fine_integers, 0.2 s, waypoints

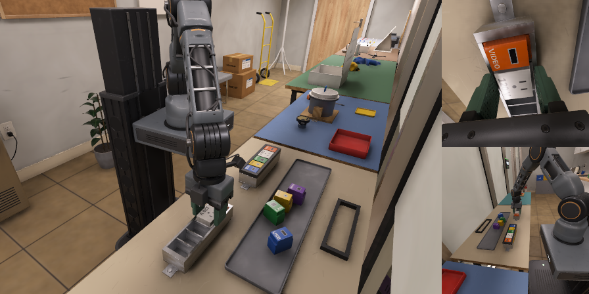R 353 -358 51, 0 -1 -100, 99 -11 0, 48. Base. Camera 567 -761 481, -37 79 -49, 90 44 2
35329,-35817,5097,23400,20889,-55,4796,0,0,0

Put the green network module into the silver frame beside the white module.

35360,-35781,5989,23397,20885,-56,5396,-1,0,1
